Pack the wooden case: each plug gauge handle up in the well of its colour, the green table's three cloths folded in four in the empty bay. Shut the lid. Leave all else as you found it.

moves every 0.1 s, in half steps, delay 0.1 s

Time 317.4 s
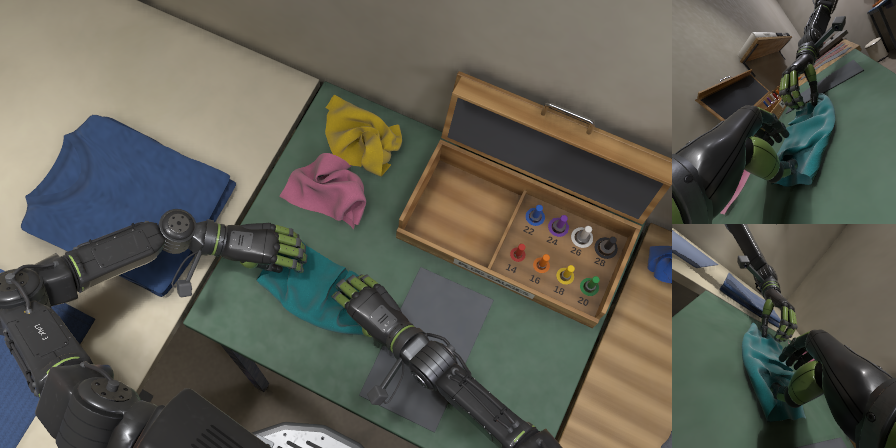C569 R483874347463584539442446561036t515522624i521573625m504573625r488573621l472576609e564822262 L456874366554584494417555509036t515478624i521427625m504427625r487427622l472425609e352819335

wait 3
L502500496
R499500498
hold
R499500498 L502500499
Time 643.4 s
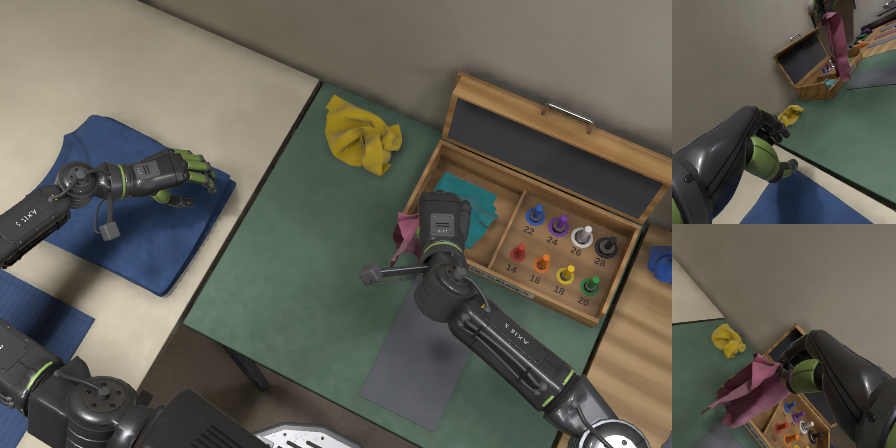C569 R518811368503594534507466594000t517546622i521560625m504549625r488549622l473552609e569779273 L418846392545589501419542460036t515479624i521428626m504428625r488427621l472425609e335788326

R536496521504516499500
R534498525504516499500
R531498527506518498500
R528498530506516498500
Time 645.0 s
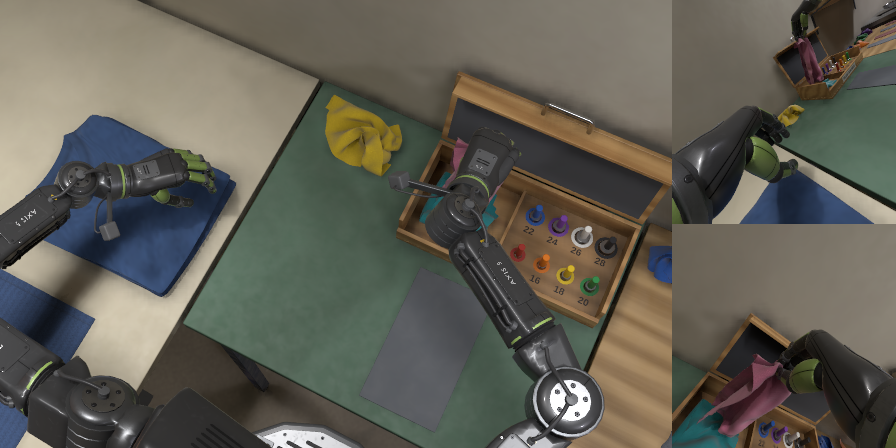C569 R541816398521590539542456579000t517546622i521560625m504549625r488549622l473552609e557783289 L418846392545589501419542460036t515479624i521428626m504428625r488427621l472425609e334788326

R514510524503506498500
R512506518503504498500
R510504510
hold
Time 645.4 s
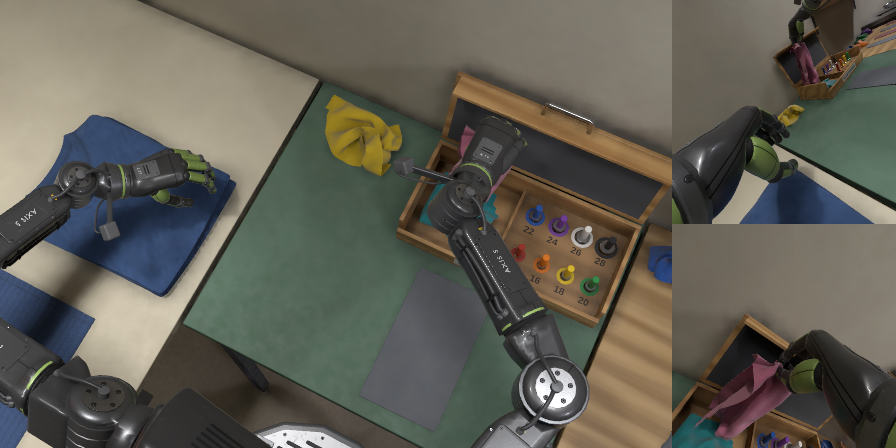C569 R544818404524588540544453577000t517546622i521560625m504549625r488549622l473552609e553785293 L418846392545589501419542460036t515479624i521428626m504428625r488427621l472425609e334788326

R502498499
hold
hold
hold
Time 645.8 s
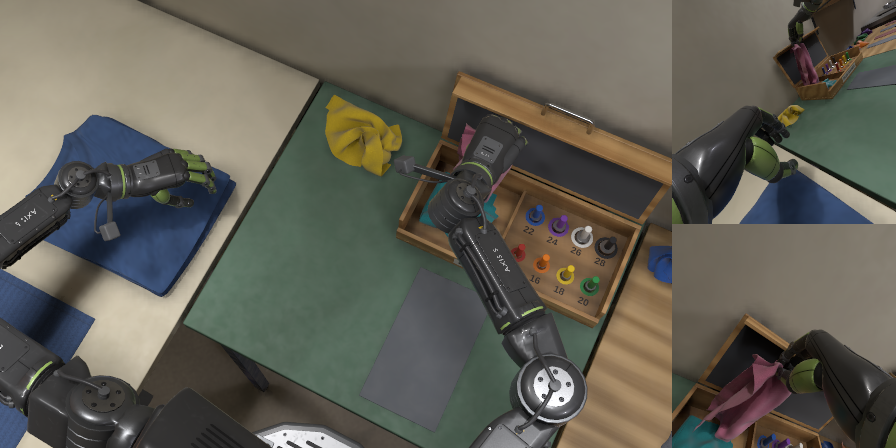C569 R545818404523588541544453577000t517546622i521560625m504549625r488549622l473552609e553785294 L418846392545589501419542460036t515479624i521428626m504428625r488427621l472425609e334788326

hold
hold
hold
hold
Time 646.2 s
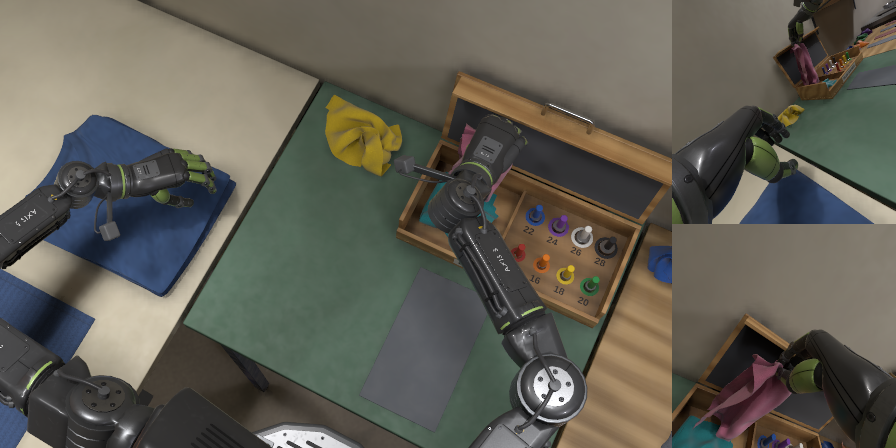C569 R545818404524588541544453577000t517546622i521560625m504549625r488549622l473552609e553785294 L418846392545589501419542460036t515479624i521428626m504428625r488427621l472425609e334788326

hold
hold
hold
hold
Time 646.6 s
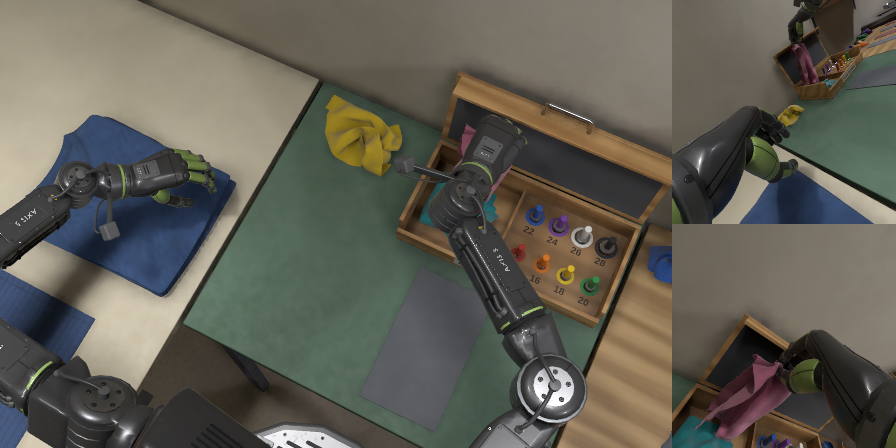C569 R545818404524588541544453577000t517546622i521560625m504549625r488549622l473552609e553785294 L418846392545589501419542460036t515479624i521428626m504428625r488427621l472425609e334788326

hold
hold
hold
hold
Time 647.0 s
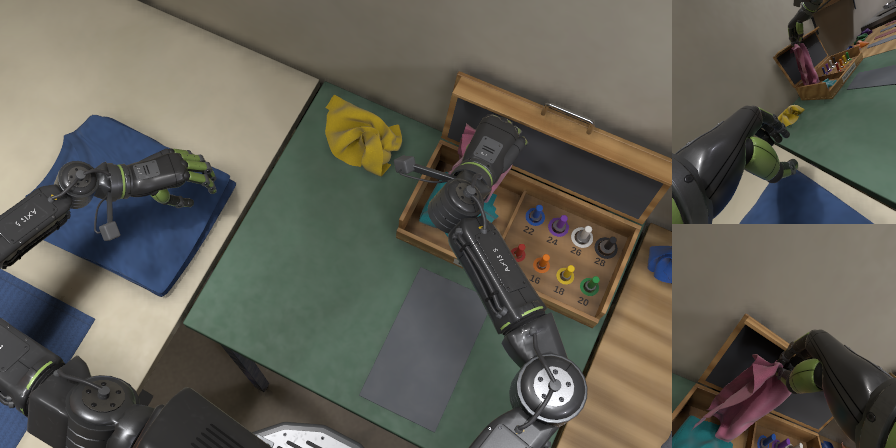C569 R545818404524588541544453577000t517546622i521560625m504549625r488549622l473552609e553785294 L418846392545589501419542460036t515479624i521428626m504428625r488427621l472425609e334788326

hold
hold
hold
hold
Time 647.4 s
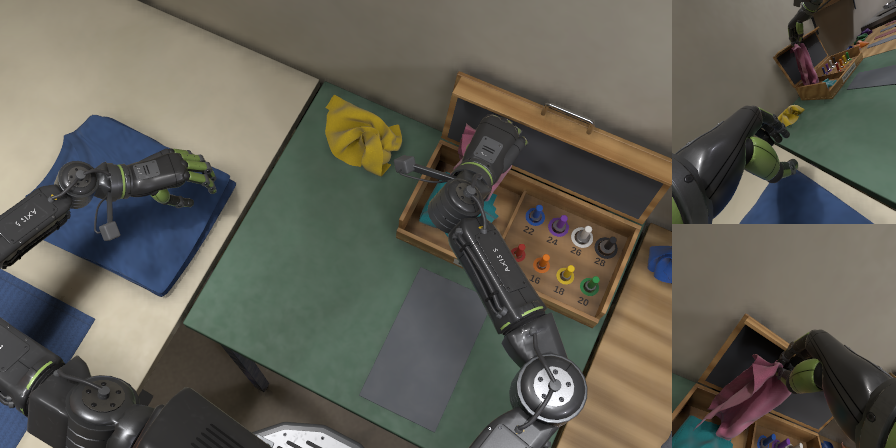C569 R545818404524588541544453577000t517546622i521560625m504549625r488549622l473552609e553785294 L418846392545589501419542460036t515479624i521428626m504428625r488427621l472425609e334788326

hold
hold
hold
hold
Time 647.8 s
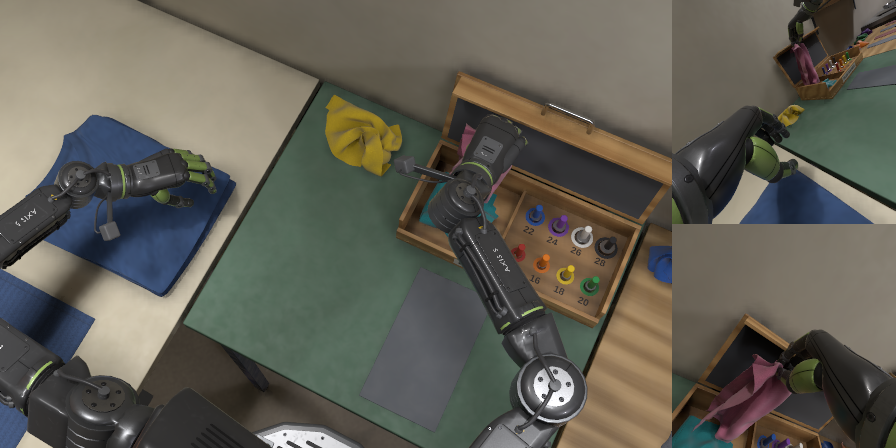C569 R545818404524588541544453577000t517546622i521560625m504549625r488549622l473552609e553785294 L418846392545589501419542460036t515479624i521428626m504428625r488427621l472425609e334788326

hold
hold
hold
hold
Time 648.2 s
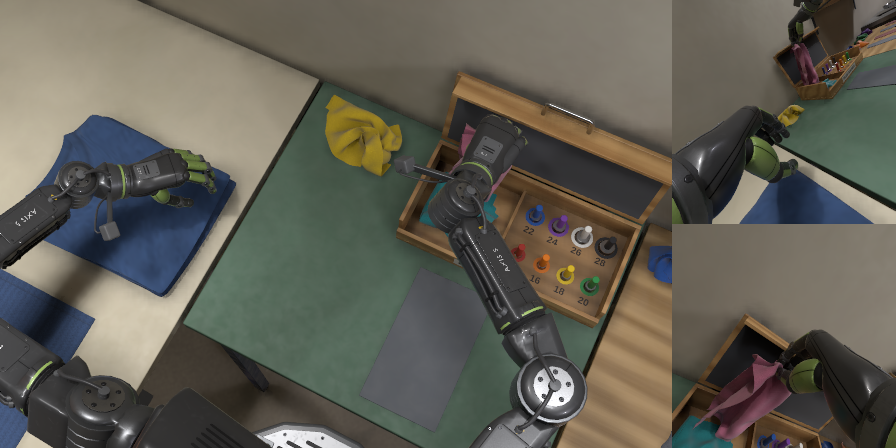C569 R545818404524588541544453577000t517546622i521560625m504549625r488549622l473552609e553785294 L418846392545589501419542460036t515479624i521428626m504428625r488427621l472425609e334788326

hold
R501502497500498500500
R502506496500496500500
R504512495500492500500
R503516493501488502500
R499520488501488502500
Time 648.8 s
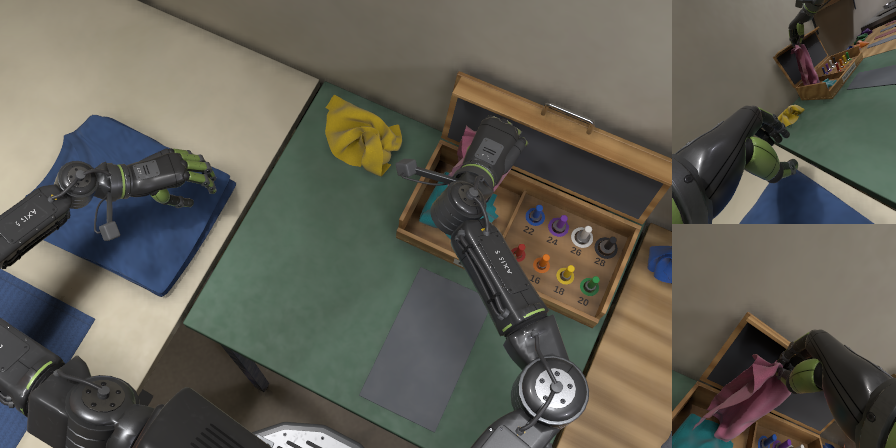C569 R545819404523588541542453578000t517546622i521560625m504549625r488549622l473552609e554786293 L418846392545589501419542460036t515479624i521428626m504428625r488427621l472425609e334788326

R496520483498490501500
R494516480496492501500
R493514478494494502500
R491516477495494503500
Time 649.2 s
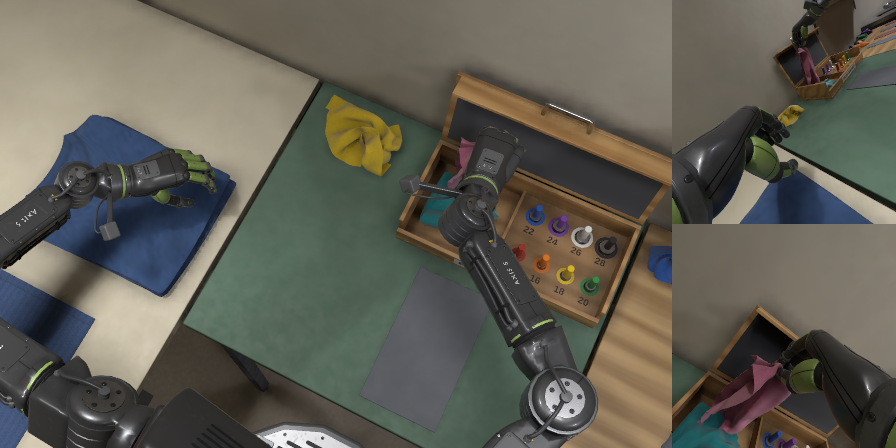C569 R544824401518589542536455582000t517546622i521560625m504549625r488549622l473552609e557789290 L418846392545589501418542460036t515479624i521428626m504428625r488427621l472425609e334788326

R491516477495496503500
R494516477495496503500
R494516480494496502500e505496494
R492516481494498502500
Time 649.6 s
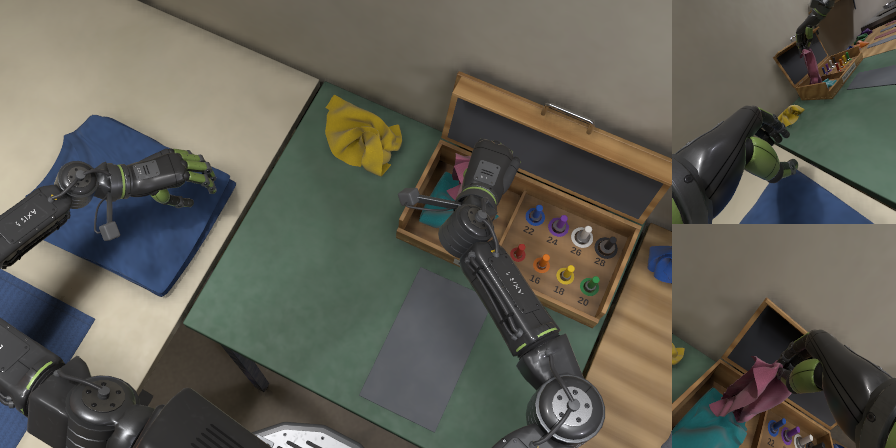C569 R542828397515591539534459585000t517546622i521560625m504549625r488549622l473552609e559790287 L418846392545589501419542460036t515479624i521428626m504428625r488427621l472425609e334788326

R492516481494498502500
R493518478494498502500
R494518480495498503500
R492516481495498503500
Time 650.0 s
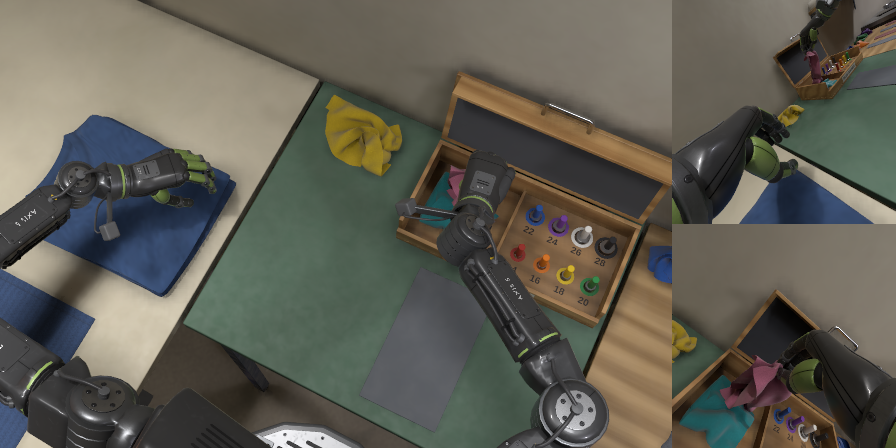C569 R540832393513593535532463587000t517546622i521560625m504549625r488549622l473552609e560790286 L418846392545589501419542460036t515479624i521428626m504428625r488427621l472425609e334789326

R494512485494498502500
R497508488
R498504489498500501500
R500502493
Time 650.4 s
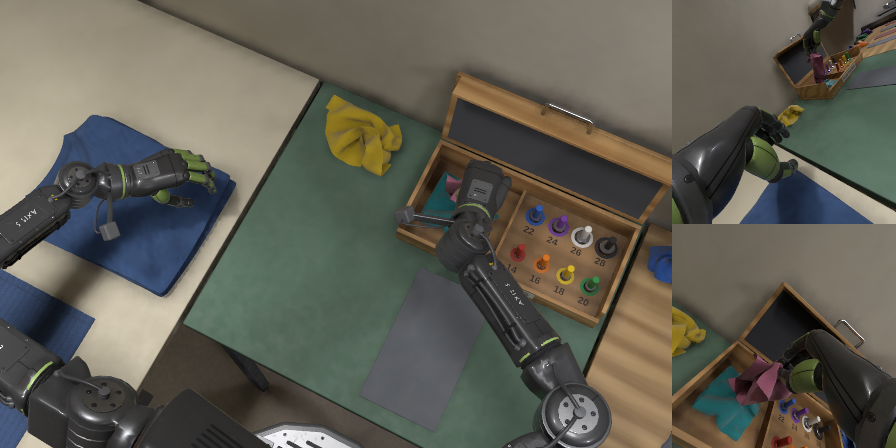C569 R538836390512594531532467589000t517546622i521560625m504549625r488549622l473552609e561791285 L418846392545589501419542460036t515479624i521428626m504428625r488427621l472425609e334789326

hold
R501498497
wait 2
R502488499
R503478501
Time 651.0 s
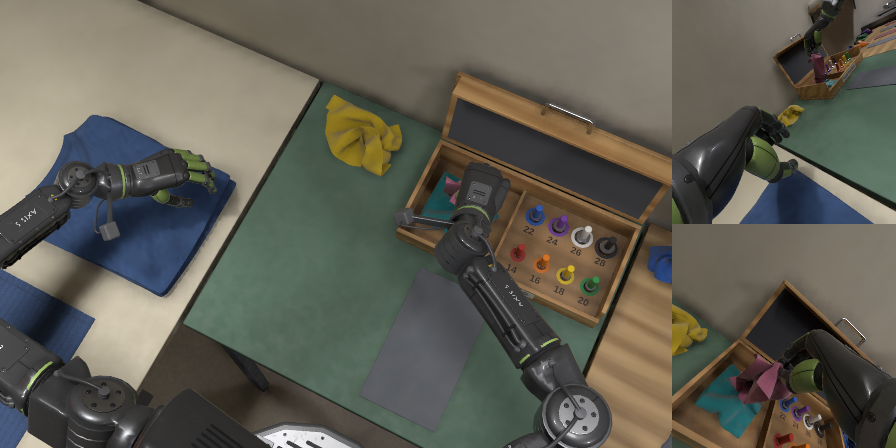C569 R538836390511594531532467589000t517546622i521560625m504549625r488549622l473552609e561791284 L418846392545589501419542460036t515479624i521428626m504428625r488427621l472425609e334789326

R501464502502500499500
R502454503504500499500
R503444505504500499500e499468503
R503438505e498466504
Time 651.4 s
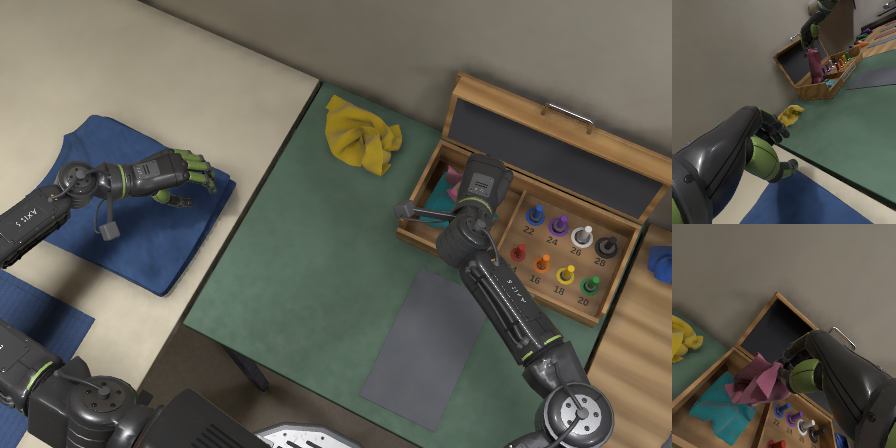C569 R538828391511594533532465588000t517546622i521560625m504549625r488549622l473552609e561788285 L418846392545589501419542460036t515479624i521428626m504428625r488427621l472425609e334789326

R501434504502500499500e495470506
R496438498e497470502
R486452480498498501500
R476464461498496501500
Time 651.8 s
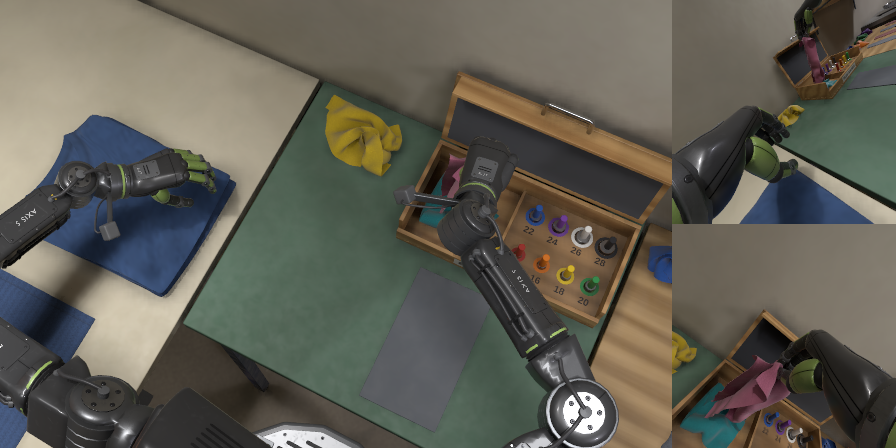C569 R538815392512593533532465588000t517546622i521560625m504549625r488549622l473552609e561781285 L418846392545589501419542460036t515479624i521428626m504428625r488427621l472425609e335788326

R471478450496496501500
R466488446494496502500
R467492448492494503500
R467494448492494503500e510484483
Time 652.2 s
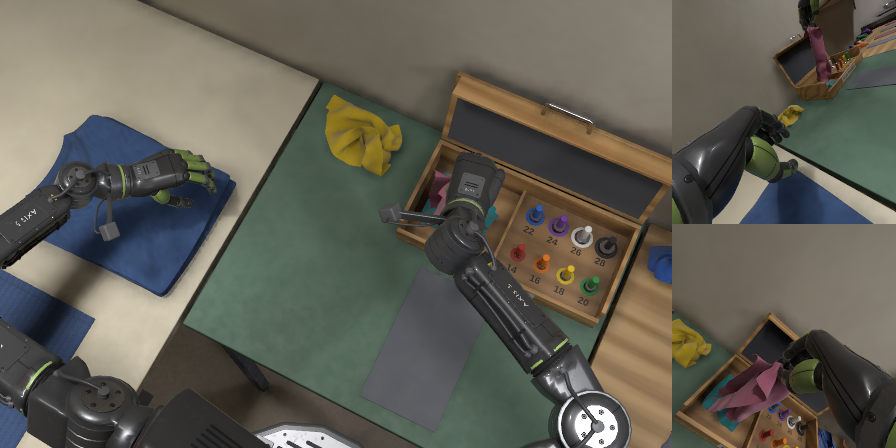C569 R531811381510595531529468590000t517546622i521560625m504549625r488549622l473552609e564778281 L418846391545589501419542460036t515479624i521428626m504428625r488427621l472425609e334788326

R467494448492494503500
R466494446492494503500
R464494447492496503500
R462498448491496501500
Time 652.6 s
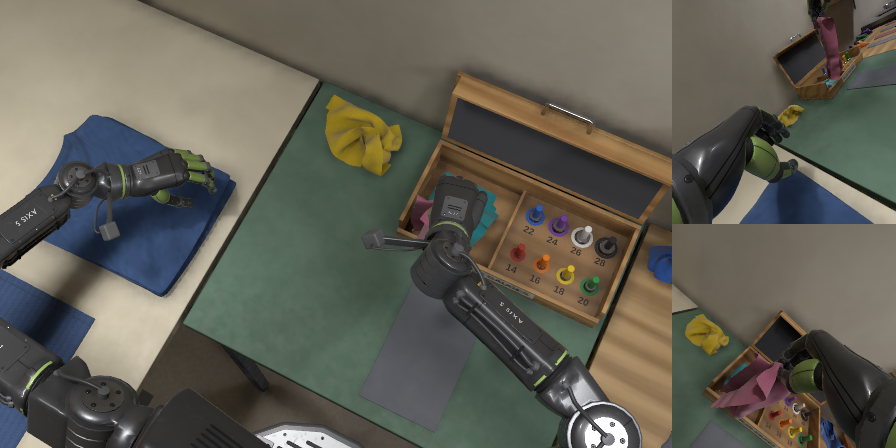C569 R523810370507596526525473593000t517546622i521560625m504549625r488549622l473552609e566776278 L418846392545589501419542460036t515479624i521428626m504428625r488427621l472425609e335788326

R462500451493494500500
R460502452494494502500
R457504454492496503500e495492506
R455506456492496503500e495486506
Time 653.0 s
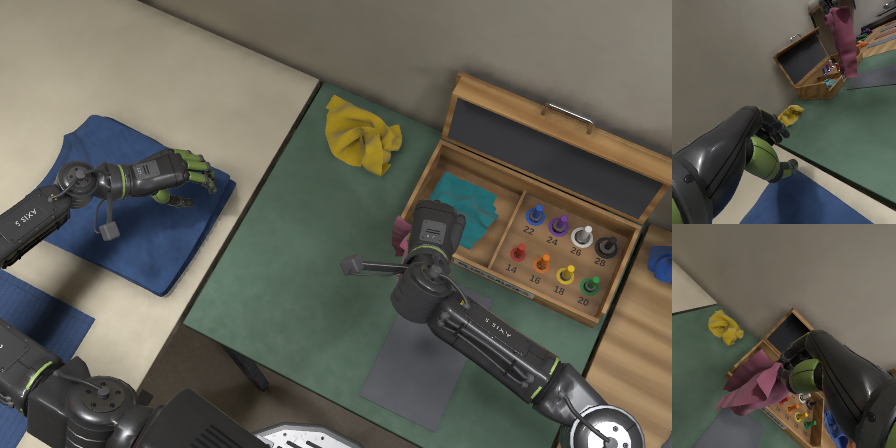C569 R514811360505598521522478595000t517546622i521560625m504549625r488549622l473552609e566775277 L418846392545589501419542460036t515479624i521428626m504428625r488427621l472425609e335788326

R457506454494494502500e491490508
R457506454493496500500
R457508454491496501500
R457510454492496503500
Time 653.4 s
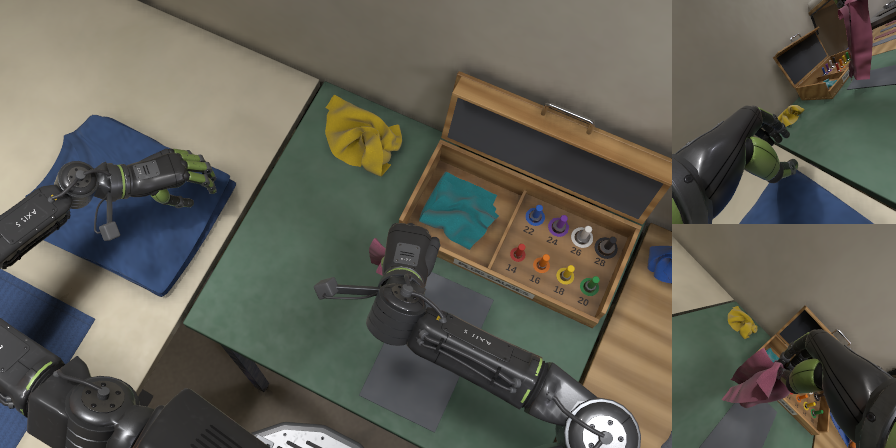C569 R504813350504599516520483597000t517546622i521560625m504549625r488549622l473552609e565773279 L418846392545589501419542460036t515479624i521428626m504428625r488427621l472425609e334789326

R458516456494494502500
R462522458494494502500
R467524462494496502500
R471522469494498502500
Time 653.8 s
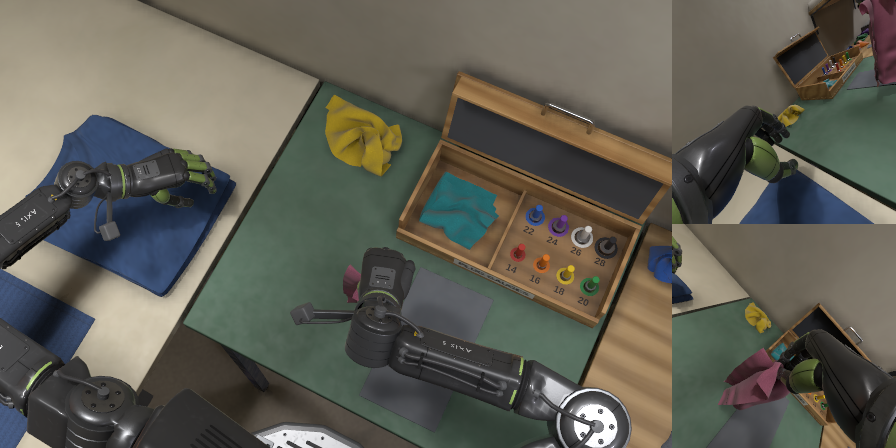C569 R495817341502599512516488598000t517546622i521560625m504549625r488549622l473552609e563774282 L418846392545589501419542460036t515479624i521428626m504428625r488427621l472425609e335789326

R479516476496498501500
R486510483496498501500
R493504490
R498500494
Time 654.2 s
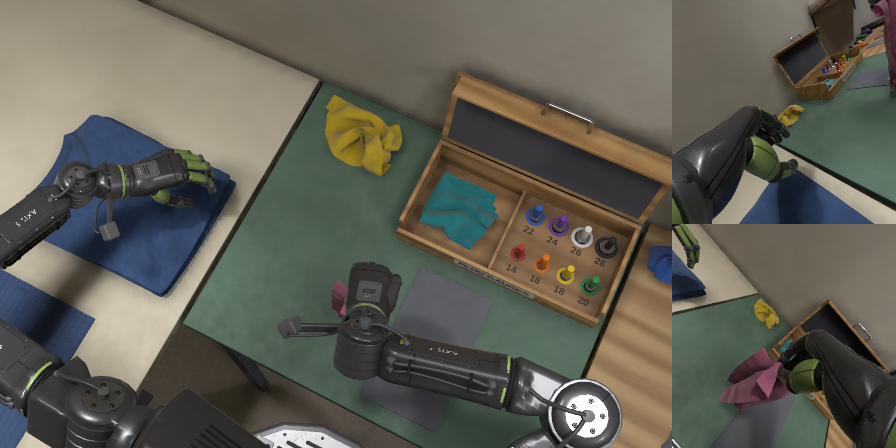C569 R490820337501600508515492599000t517546622i521560625m504549625r488549622l473552609e561775285 L418846392545589501419542460036t515479624i521428626m504428625r488427621l472425609e335789326

hold
hold
hold
hold
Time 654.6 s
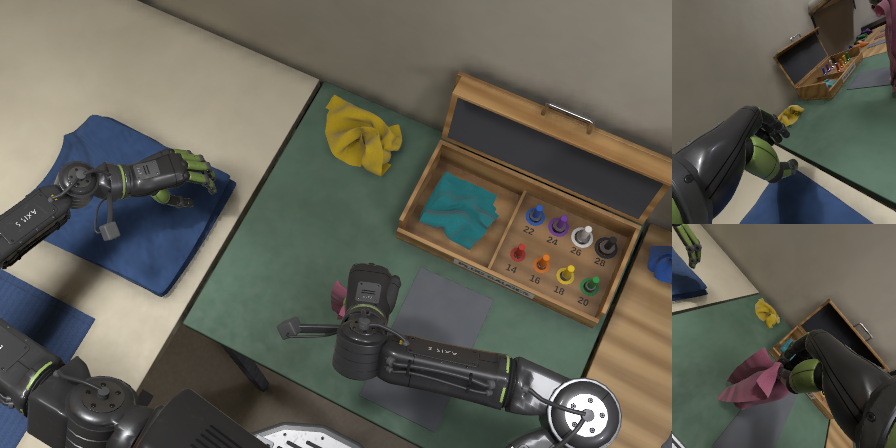C569 R490821337501600508515492599000t517546622i521560625m504549625r488549622l473552609e560775285 L418846392545589501419542460036t515479624i521428626m504428625r488427621l472425609e335789326

hold
hold
hold
hold
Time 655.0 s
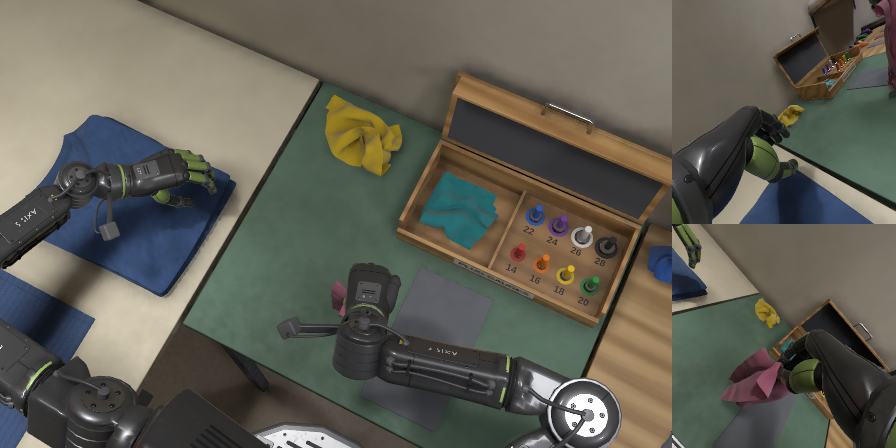C569 R490821337501600508515492599000t517546622i521560625m504549625r488549622l473552609e560775285 L418846392545589501419542460036t515479624i521428626m504428625r488427621l472425609e335789326

hold
hold
hold
hold
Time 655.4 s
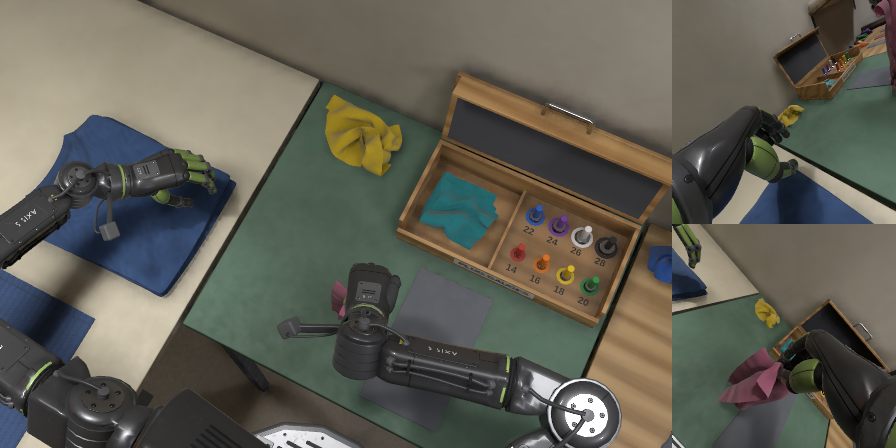C569 R490821337501600508515492599000t517546622i521560625m504549625r488549622l473552609e560775285 L418846392545589501419542460036t515479624i521428626m504428625r488427621l472425609e335789326

hold
hold
hold
hold
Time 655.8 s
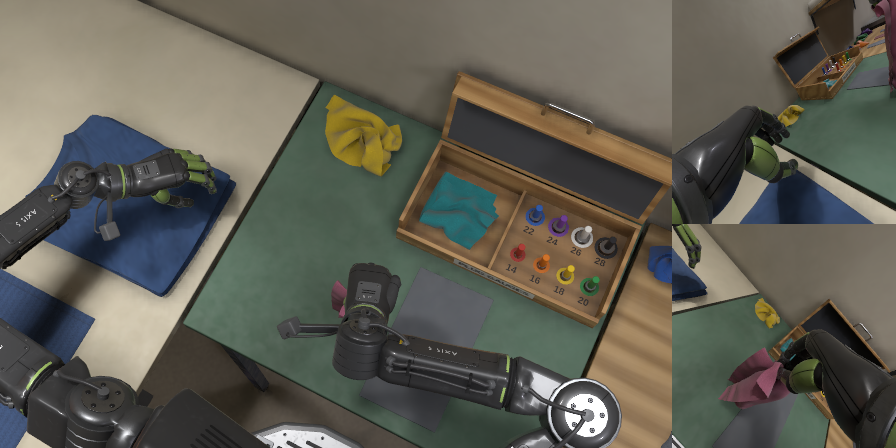C569 R490821337501600508515492599000t517546622i521560625m504549625r488549622l473552609e560775285 L418846392545589501419542460036t515479624i521428626m504428625r488427621l472425609e335789326

hold
hold
R501502502502500499500
R500508507502502499500e491498508
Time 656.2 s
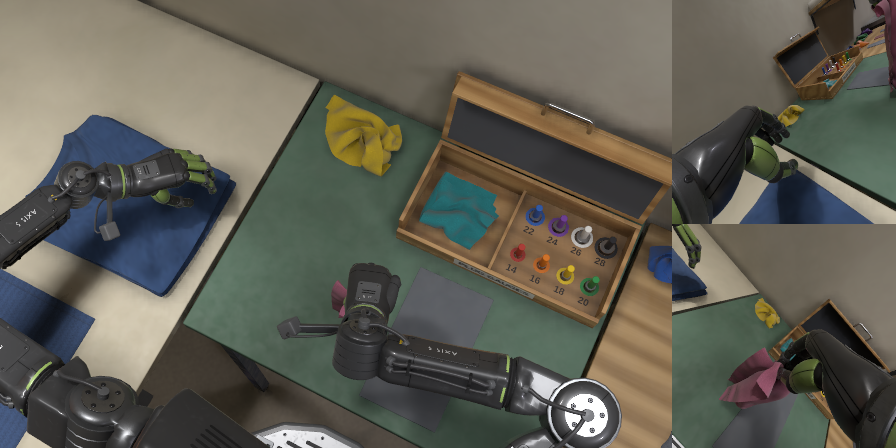C569 R490821337501600508515492599000t517546622i521560625m504549625r488549622l473552609e560775285 L418846392545589501419542460036t515479624i521428626m504428625r488427621l472425609e335789326

R497514514502506499500
R496516519503508501500
R497522524503508501500
R498524528502506499500
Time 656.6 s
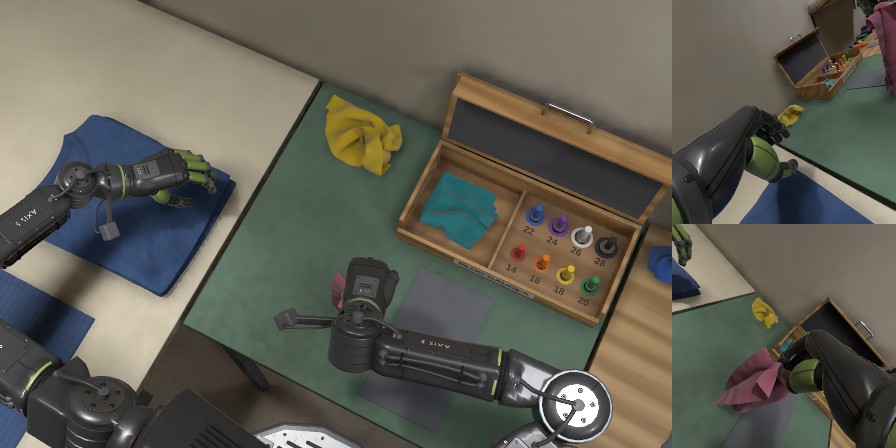C569 R490824341502600509518490598000t517547622i521560625m504549625r488549622l473552609e558776288 L418846392545589501419542460036t515479624i521428626m504428625r488427621l472425609e335788326

R497524531503506498500
R496524529504506499500
R496524529504504499500
R494522531504504499500
